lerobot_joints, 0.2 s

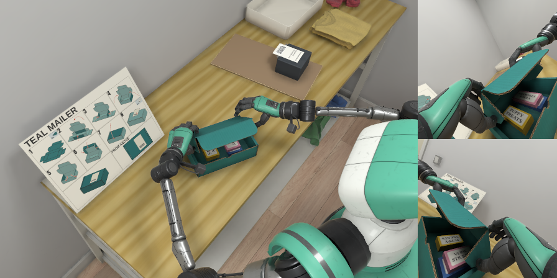R joints 69 51 -76 105 31 -18 54, 594 -47 120, 35 47 -81, 74 39 55, 56, tips 15 11 125, 21 82 125, 4 82 125, -13 83 122, -27 85 109. L joints 37 39 -21 91 90 -46 -34, 612 152 122, 28 -51 -81, -65 53 -55, 42, tips 15 -19 124, 21 -77 125, 4 -76 125, -12 -71 122, -27 -74 109. Torso joints 230. Base. Camera -29 519 1149, 49 -33 -81, -54 -84 1
{"right_j1.pos": 68.7, "right_j2.pos": 51.3, "right_j3.pos": -76.0, "right_j4.pos": 104.5, "right_j5.pos": 31.5, "right_j6.pos": -17.7, "right_j7.pos": 53.7, "right_grip.pos": 58, "right_thumb_x.pos": 15.1, "right_thumb_y.pos": 10.8, "right_thumb_z.pos": 124.5, "right_index_x.pos": 21.2, "right_index_y.pos": 81.7, "right_index_z.pos": 125.1, "right_middle_x.pos": 3.9, "right_middle_y.pos": 81.9, "right_middle_z.pos": 125.1, "right_ring_x.pos": -12.7, "right_ring_y.pos": 83.0, "right_ring_z.pos": 121.7, "right_little_x.pos": -27.4, "right_little_y.pos": 84.7, "right_little_z.pos": 109.4, "left_j1.pos": 37.0, "left_j2.pos": 38.9, "left_j3.pos": -21.5, "left_j4.pos": 91.0, "left_j5.pos": 89.9, "left_j6.pos": -46.0, "left_j7.pos": -34.2, "left_grip.pos": 44, "left_thumb_x.pos": 15.2, "left_thumb_y.pos": -19.4, "left_thumb_z.pos": 124.4, "left_index_x.pos": 21.3, "left_index_y.pos": -77.4, "left_index_z.pos": 125.4, "left_middle_x.pos": 4.1, "left_middle_y.pos": -76.3, "left_middle_z.pos": 125.0, "left_ring_x.pos": -12.4, "left_ring_y.pos": -71.4, "left_ring_z.pos": 122.0, "left_little_x.pos": -27.0, "left_little_y.pos": -73.5, "left_little_z.pos": 108.8, "t1.pos": 229.8, "forward.pos": 0.0, "left.pos": 0.0, "turn_left.pos": 0.0}

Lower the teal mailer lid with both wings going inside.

{"right_j1.pos": 68.7, "right_j2.pos": 51.3, "right_j3.pos": -75.9, "right_j4.pos": 104.6, "right_j5.pos": 31.5, "right_j6.pos": -17.7, "right_j7.pos": 53.7, "right_grip.pos": 58, "right_thumb_x.pos": 15.8, "right_thumb_y.pos": 11.5, "right_thumb_z.pos": 123.8, "right_index_x.pos": 21.1, "right_index_y.pos": 82.0, "right_index_z.pos": 125.1, "right_middle_x.pos": 4.0, "right_middle_y.pos": 82.1, "right_middle_z.pos": 125.1, "right_ring_x.pos": -12.6, "right_ring_y.pos": 83.2, "right_ring_z.pos": 121.7, "right_little_x.pos": -27.2, "right_little_y.pos": 84.7, "right_little_z.pos": 109.4, "left_j1.pos": 37.6, "left_j2.pos": 39.6, "left_j3.pos": -20.1, "left_j4.pos": 89.3, "left_j5.pos": 92.0, "left_j6.pos": -47.9, "left_j7.pos": -36.2, "left_grip.pos": 43, "left_thumb_x.pos": 15.8, "left_thumb_y.pos": -19.3, "left_thumb_z.pos": 124.1, "left_index_x.pos": 20.3, "left_index_y.pos": -75.8, "left_index_z.pos": 125.4, "left_middle_x.pos": 4.1, "left_middle_y.pos": -76.4, "left_middle_z.pos": 124.9, "left_ring_x.pos": -12.4, "left_ring_y.pos": -71.4, "left_ring_z.pos": 122.1, "left_little_x.pos": -27.0, "left_little_y.pos": -73.3, "left_little_z.pos": 108.8, "t1.pos": 229.8, "forward.pos": 0.0, "left.pos": -0.1, "turn_left.pos": 0.0}
